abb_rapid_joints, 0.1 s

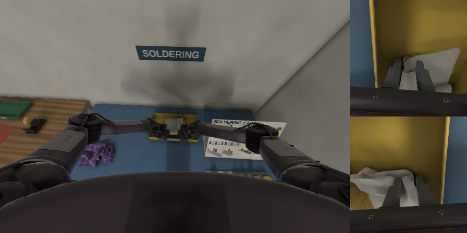R joints 47 20 -97 68 -28 -39 31, 492 -56 33, 38 4 -92, -92 7 -38, 24. L joints 56 20 -111 69 -26 -30 35, 499 74 32, 37 -9 -92, 93 -4 38, 24. Torso joints 947. Base. Head 0 57. Camera 127 0 844, 54 0 -84, 0 -100 0
T_ROB_R: MoveAbsJ [46.7,19.8,-96.6,68.2,-28.3,-39.4,30.7], vmax, fine, tool0;
T_ROB_R: g_MoveTo 24.1;
T_ROB_L: MoveAbsJ [55.6,20.5,-110.7,69.0,-26.2,-30.1,35.0], vmax, fine, tool0;
T_ROB_L: g_MoveTo 23.9;
Set_torso [947.3];
Set_base [0.0,0.0,0.0];
Set_head [0.1,57.3];

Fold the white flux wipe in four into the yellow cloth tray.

T_ROB_R: MoveAbsJ [47.5,23.0,-93.1,74.7,-34.3,-41.5,33.4], vmax, fine, tool0;
T_ROB_L: MoveAbsJ [57.7,23.6,-108.2,75.5,-31.6,-31.8,37.3], vmax, fine, tool0;
Set_base [0.1,0.0,0.0];
